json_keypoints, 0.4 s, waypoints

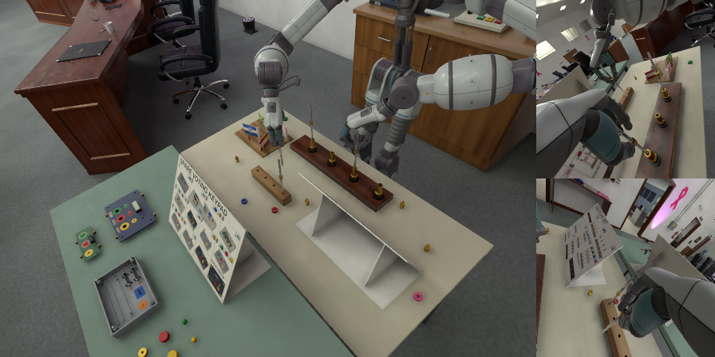R 680 24 231, 2 0 -100, 69 72 1, 1, tips 21 47 153, 34 73 155, 9 64 154. L 478 240 229, 3 -2 -100, -72 69 -4, 24, tips 22 -35 153, 34 -80 154, 9 -80 154. Base. Camera 1160 815 1017, -31 -61 -73, -80 58 -14
{"right": {"points": [678.2, 24.3, 350.7, 672.8, 16.4, 230.6, 687.4, 31.6, 230.8], "thumb": [21.1, 47.2, 152.6], "index": [34.2, 72.7, 154.6], "middle": [9.1, 64.5, 153.6]}, "left": {"points": [474.4, 242.2, 348.9, 462.1, 255.2, 228.2, 494.0, 224.5, 229.8], "thumb": [21.8, -35.2, 153.0], "index": [34.3, -79.5, 154.1], "middle": [8.9, -80.3, 154.0]}, "base": [0.0, 0.0, 0.000]}

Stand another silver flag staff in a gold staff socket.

{"right": {"points": [567.3, 72.5, 373.7, 561.2, 64.9, 253.7, 575.0, 79.4, 253.7], "thumb": [24.1, 57.2, 149.6], "index": [32.2, 62.7, 151.6], "middle": [9.2, 63.8, 153.4]}, "left": {"points": [477.2, 260.6, 428.8, 463.7, 274.5, 308.1, 497.1, 242.3, 309.6], "thumb": [21.9, -34.4, 152.9], "index": [34.0, -81.5, 154.1], "middle": [8.9, -81.9, 154.0]}, "base": [0.1, 0.1, 0.000]}
